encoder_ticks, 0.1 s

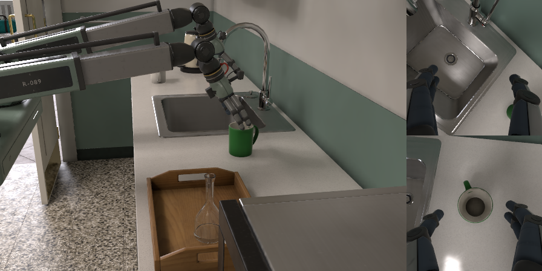R joints -10 96 225 0 -68 90, 794 -38 126, 46 7 -89, 17 -98 1, 114, tips 0 -66 145, 12 65 147, -12 65 147. L joints 4 102 261 -8 -78 125, 812 256 197, 40 16 -90, 60 -79 13, 126, tips 0 75 145, 12 -73 147, -12 -74 147. Torso joints 677. Camera 480 -1337 582, 15 92 -36, 99 -16 1
1933,3139,225,2043,1271,3074,114,0,-66,145,12,65,147,-12,65,147,2094,3209,261,1960,1163,3470,126,0,75,145,12,-73,147,-12,-74,147,677

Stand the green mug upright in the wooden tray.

1933,3138,225,2044,1275,3074,114,0,-66,145,12,65,147,-12,65,147,2094,3209,261,1960,1163,3470,126,0,75,146,12,-74,147,-12,-74,147,677
